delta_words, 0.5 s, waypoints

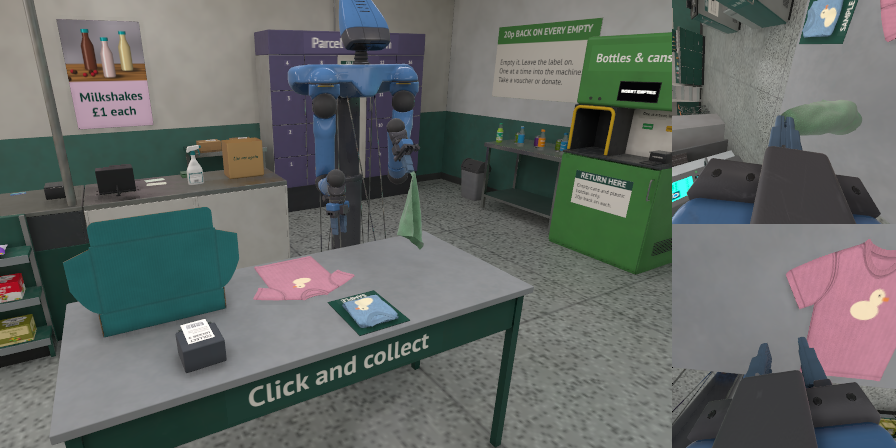R 10 667 1760, 6 99 -12, -70 -5 -71, 40. L 297 408 1774, 19 67 -72, -36 73 59, 1. Base. Camera 830, 0 34 94, 100 1 0

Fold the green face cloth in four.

R left 1 tipaway 0 L left 2 up 6 near 2 tipnear 1 open 1 B500500500
